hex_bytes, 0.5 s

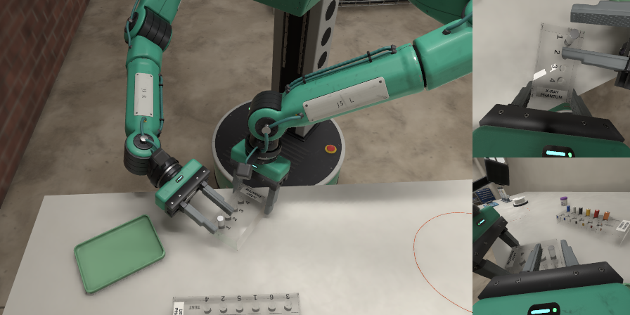R -56 647 376, 76 27 -59, -61 0 -79, 40. L 10 684 444, -14 97 -22, -82 1 58, 70. Camera 706, -3 77 63, 100 4 0

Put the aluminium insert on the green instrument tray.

7FF800806800800800FFF800800800800800800747
